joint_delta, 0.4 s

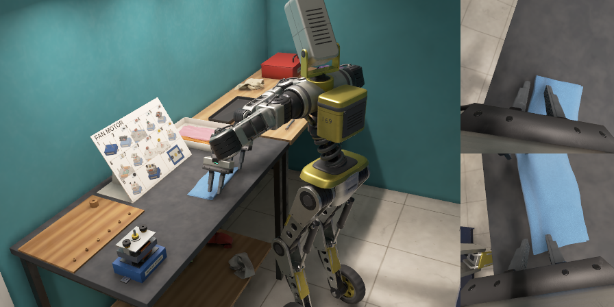R joints 73 -18 -97 78 -99 61 -19, 269 258 31, -14 40 -91, 91 41 4, 33. L joints 89 103 -119 140 54 -93 -23, 186 436 32, -14 40 -91, 91 41 4, 30. Torso joints 428. Base. Camera -991 1304 970, 68 -56 -47, -66 -75 -7

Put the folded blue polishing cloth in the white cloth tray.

R504502502510499503508487 L505502512497515493489490 B500500500
